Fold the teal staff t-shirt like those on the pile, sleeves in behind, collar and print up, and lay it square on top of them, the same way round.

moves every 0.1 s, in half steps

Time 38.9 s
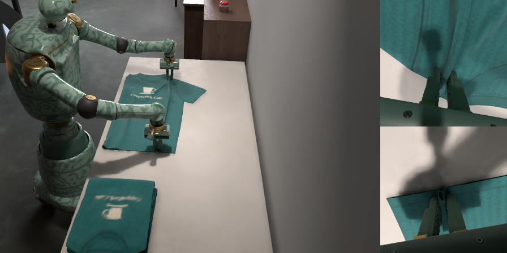C539 R470790561500600500400500503013e406712535 L476791713501600500400501503012e406744729

L490506501
R493506500
L496506502501500503495
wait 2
L497508501
hold
L497506501
hold
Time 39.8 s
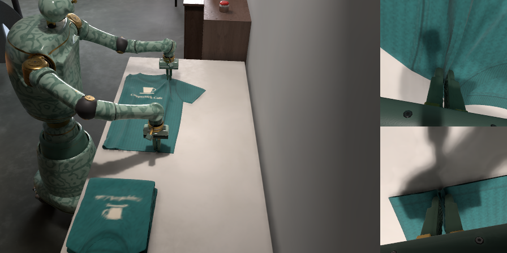C539 R469790561501600500400501503007e405712534 L475791713500600500400500503004e405744730

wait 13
L497508501
R498508499
L497506501
R497506498
hold
hold
R498506499
hold
hold
hold
hold
R498508499 L499508502
hold
R498506499 L497506501
hold
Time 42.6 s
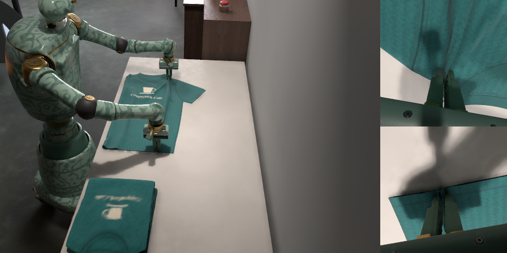C539 R469790561501600500400501503007e405712534 L475791713500600500400500503004e405744730

hold
hold
hold
hold
hold
L499508502
R498508499
L497506501
R498506499
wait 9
R496496499 L496496502
R494482498499500502500 L494482501
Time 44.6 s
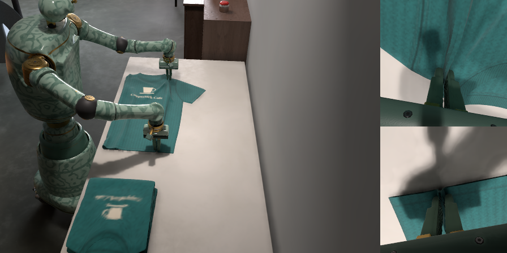C539 R469790561500600500400500503007e405712534 L475790713500600500400500503004e405744730

R492470497 L492470502500502500500
R491464499 L489462502
R488462497 L488460504
R488458497 L488458504
R485456497 L484454502
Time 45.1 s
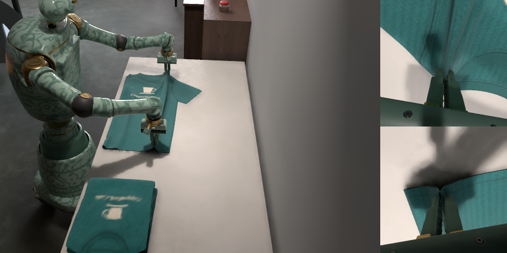C539 R466782560500600500400500503007e403706530 L473782714500600500400500504004e404742734

R484454499 L482452502
R481450499 L480448501
R478446500 L479444503e501456539
R474442502 L474442502
R470438502 L470438502e496446543
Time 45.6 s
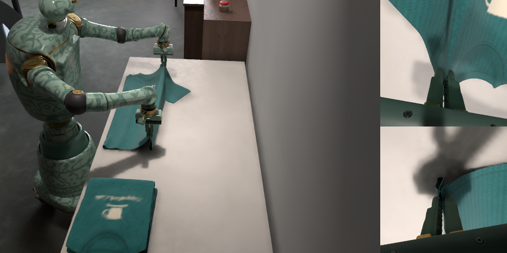C539 R461767560500600500400500503007e399699525 L467767714500600500400500504004e404733743

R467440502 L467440502e493442543
R466442501 L466442501
R464446500 L463446502
R461450501 L463448502
R460452502 L460450502e484448535
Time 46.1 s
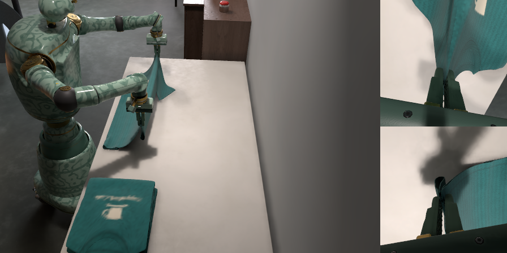C539 R452752560500600500400500503007e392692520 L458752714500600500400500504004e401720753

R457454503501502503500 L457452503
R455458503 L455456503
R453460502 L453460502
R451466501 L450466503e475460527
R448470502 L448470502e473462526
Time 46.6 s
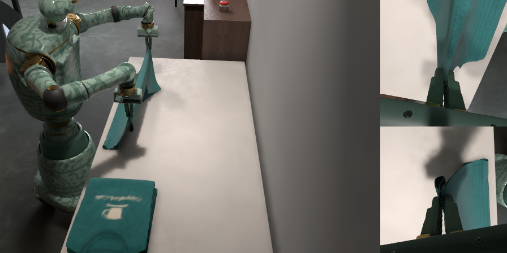C539 R441742561500600500400500504007e384688515 L447742715500600500400500504004e395709762

R447474503 L448472502
R447476503 L446474502
R448480502 L448478502
R451484501 L451484501
R456488502 L456490502
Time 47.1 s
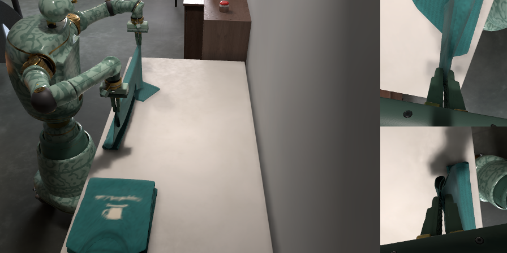C539 R426735561500600500400500504007e376687510 L432735715500600500400500504004e387703767

R458490501 L458492501
R463494502 L463494502
R470496502 L470494502
R477498502 L478496500
R484498502 L486498500
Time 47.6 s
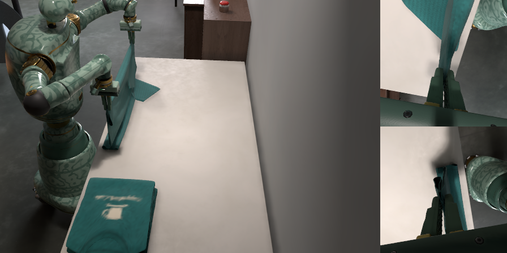C539 R418734562500600500400500504007e370689508 L424734716500600500400500504004e382701770

L492500502
L497500501
R498500499
hold
hold
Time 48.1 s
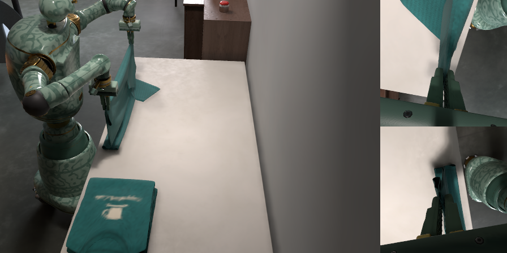C539 R416734562499600500400499504007e370689507 L422734716499600500400499504004e381701771

hold
hold
hold
hold
hold
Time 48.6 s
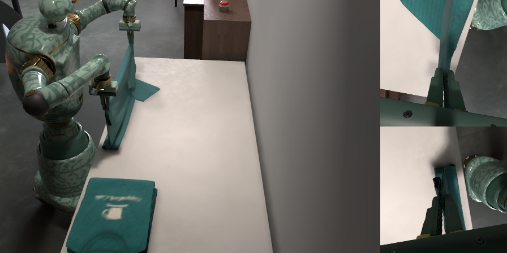C539 R416734562499600500400499504007e370689507 L422734716500600500400500504004e381701771

hold
hold
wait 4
R507506500501498498500 L507506500
R516514498 L514514500500498500500
R520520499 L520518499
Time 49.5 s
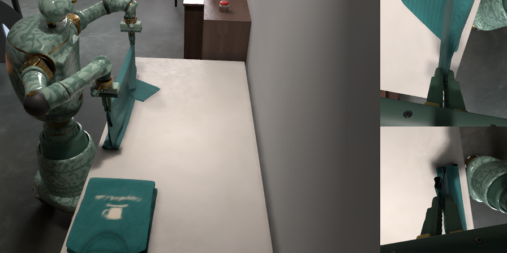C539 R418735562500600500400500503007e371689508 L424735715499600500400499504004e382702770

R523522498 L522520500
R523524498 L524524499
R526524498500500500500 L526526498500500500500
R527526499 L527526499
R530528498499500502500 L531528501500500500500
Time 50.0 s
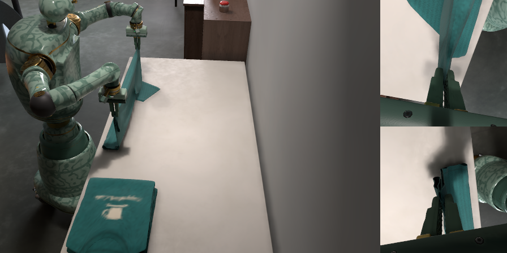C539 R425742561499600500400499503007e375691509 L431742715499600500400499503004e386706768

R530530498 L532532499499500502500
R533534498 L534534499501500503500
R535534497502500501500 L534534499
R535536497501500503500 L534534499
R537536498 L536536500500500500500
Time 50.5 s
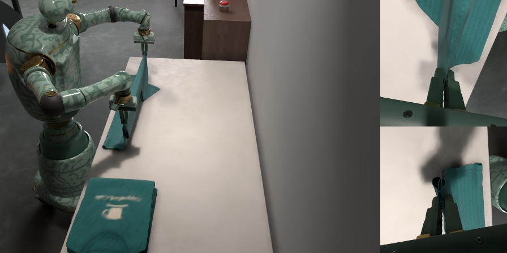C539 R435753561496600500400496503007e382693513 L441753715497600500400497503004e391712764

R537536498499500502500 L539536499501500503500e523532477
R537536498 L539536499501500503500
R540538498501500503500 L539538499501500503500
R540538498 L540538498
R538538497 L540538498502500501500
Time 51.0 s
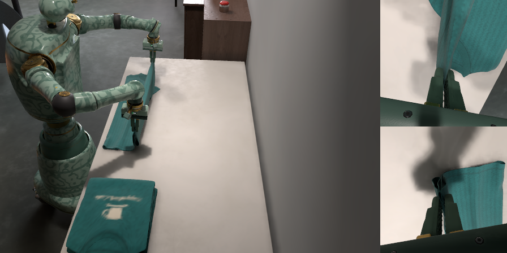C539 R446763561494600500400494503007e391697518 L452763714493600500400493503004e397719757

R537538498499500502500e531510525 L539538499501500503500
R537536498501500503500 L539536499
R537534498501500503500 L539536499500500500500
R535536497 L536536500502500501500
R535534497499500502500 L534534499501500503500
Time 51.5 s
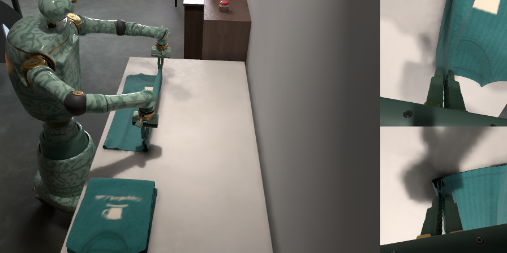C539 R456773560490600501401490503007e399701525 L463774714490600500401490503004e403725749

R534532499499500502500 L534532499
R533530498499500502500 L533530498502500501500
R530530498 L532528499502500501500
R527528499502500501500 L529526500499500502500
R527526499501500503500 L527526499499500502500
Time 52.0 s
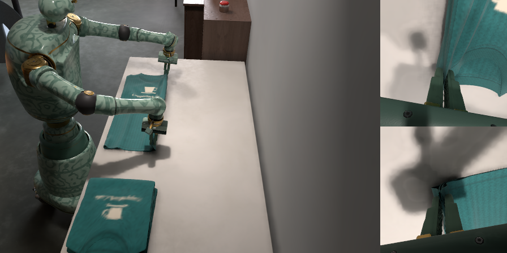C539 R465782560488599501401488503007e406706534 L471782714487599500401487503004e409729739

R526524498 L524524499
R523520498 L524520499502500501500
R520518499500500500500 L522516500
R518516498 L517514499
L510508499
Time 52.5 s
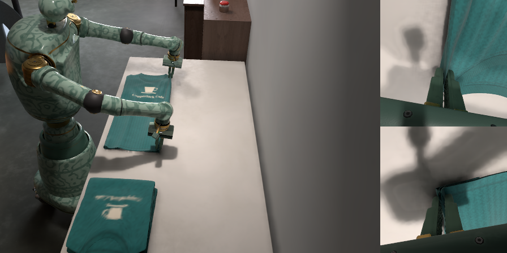C539 R471787560486599501401486503007e411711542 L477788714486599500401486503004e414729729

R502502501 L503502499500500500500
L498498499
hold
hold
R498498499499500502515 L499498502500500500518
R498498499499500502518 L500498500500502500520
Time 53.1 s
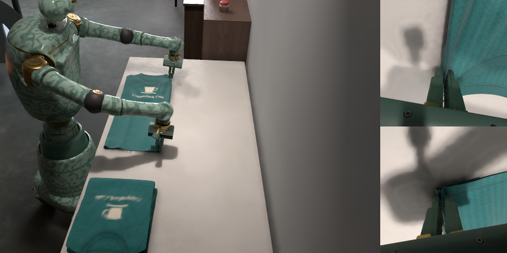C539 R471787560486599501401486503009e411711543 L477788714486599500401486503006e414729729

R503498499498500499500 L500498500501502498500
R504498501498500496500 L503498499501500496500
R510494499500500493500 L510496499500500493500
R516490498501500488500 L516490498499500490500
R517484499501500488500 L518484498501500488500
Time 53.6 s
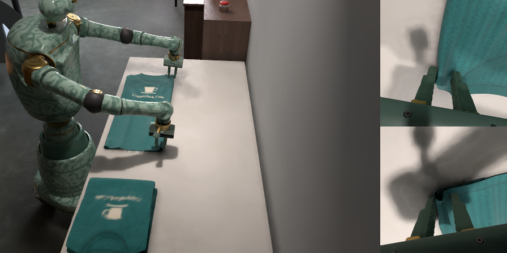C539 R473786560491600500400491503025e411710542 L480787713491600500400491504024e414729729

R517480499501500488500 L516478501501500488500
R513472499499500490500 L513472502499500490500
R507464500500500493503 L509466501500500493503
R504456501499500494500 L504456498499500494500
R502454501 L501452498
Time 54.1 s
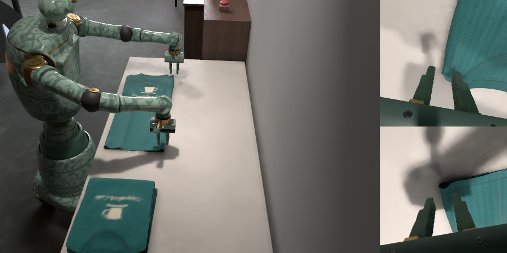C539 R476778560499600500400499503028e409706539 L483779713499600500400499504027e413726732

R500468500 L501468503
L500488500
hold
R500498500
hold
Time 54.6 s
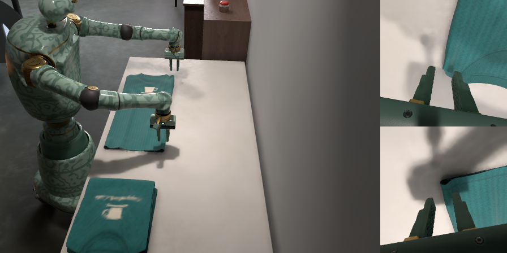C539 R477774560499600500400499503028e409704539 L483775713499600500400499504027e414725733

hold
hold
R498498513500492500500 L483496486501492498503
R497494529501484498504 L464494474501484498504
R495492540501480498500 L454492467500480500500
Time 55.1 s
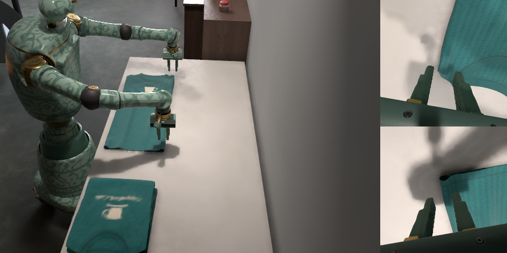C539 R477774562500600500400500498029e410703539 L480774710500600501400500498031e412726736

R496492543500478500505 L452492463499478502503
R496494545500478500500 L452494461500476500500
R495492547500476500503 L448494458500474500503
R496492550500474500500 L446494455499474502500
R496494553500472500503 L444494453499472502503
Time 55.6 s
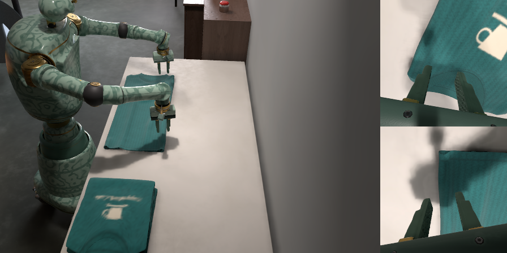C539 R475772573500600499402500478037e412702543 L468772701501600501402501478037e408726742

R495496554500470500500 L444496451499470502500
R494496556502470501504 L445496449499470502503
R494496556502468501500 L444496446499468502500
R494498556500468500503 L444498443499466502504
R493500558500468500500 L446500445500466500500
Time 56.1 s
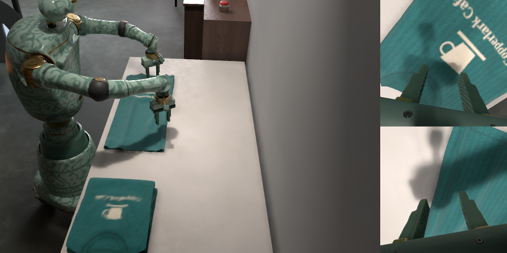C539 R474772588500600500413499451047e415701551 L454771687500600501412501452047e408724743

R495502559501466498504 L448500444500466500504
R495502559501466498500 L449502442499466502500
R492504559502466501503 L449504442499466502503e516502477
R490504558502466501500 L453504445500468500500
R491506557500468500504 L457506445500468500503
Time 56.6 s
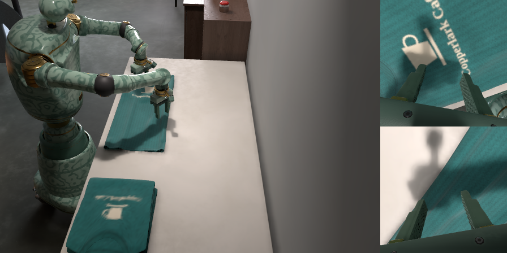C539 R472773606500600500435500424054e419702560 L439773671500600501434501425054e412723737

R492506555500468500500 L460506445498466499500
R493510553500468500503 L462508446497466501504
R493510550500468500500 L465510448499468502500
R493510550501470498503 L467510449499470502500
R492510548501470498500 L470510451500472500500
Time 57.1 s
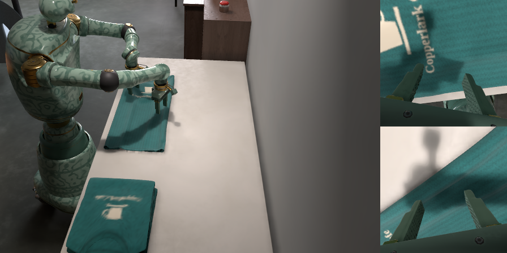C539 R470775619500600500457500410064e421703570 L430775658500600501458501409061e417722727

R492510545500472500500 L473510453498472499505e509508461
R493512543500474500500 L478512457498472499500e507512461
R494512542500474500505 L479512460500474500500
R493512536500476500500 L482512462500476500500
R494510534501478498500 L484512463498478499504
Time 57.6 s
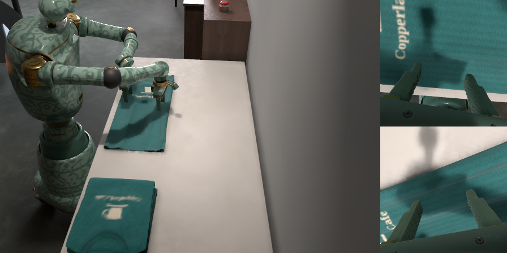C539 R468779631500600500484500401069e421705580 L423779645500600501484501401066e420724717

R493510532501480498500 L486512467498480499500
R494510527500482500500 L487510472500484500500
R496506517 L492504483500490500500
R499502504500496500500
hold
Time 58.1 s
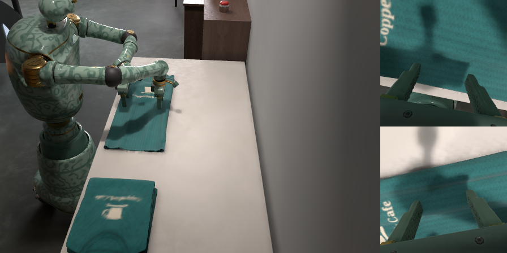C539 R468781637500600500497500400069e421707585 L421781639500600501497501400070e420724711

R498498499
hold
R500500500 L498500499
R500506500 L498506499
R497512501 L500514500
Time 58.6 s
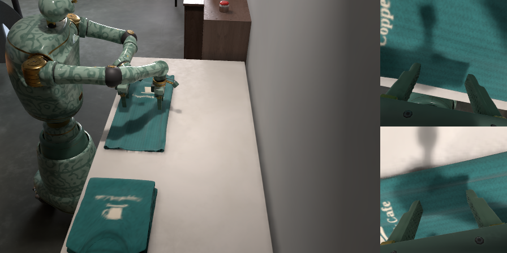C539 R468782637500600500497500400069e421707585 L421781639500600501497501400070e420725711

R498516499 L500520500
R500518500 L499524502
R500518500 L497522501497500501500
R497516501500502500500 L500516500
L500508500
